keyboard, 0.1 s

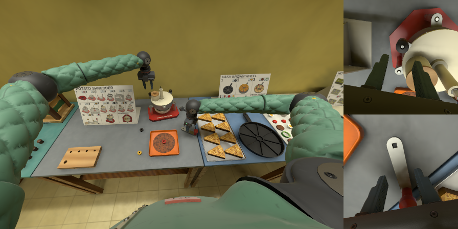R 126 680 486, 0 100 0, 52 0 86, 45. L -175 507 731, 0 100 0, 100 0 -5, 40. Base. Head -14 47. Camera 739, 0 74 67, 100 0 0

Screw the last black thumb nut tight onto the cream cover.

L> a4 r5 s20 q7
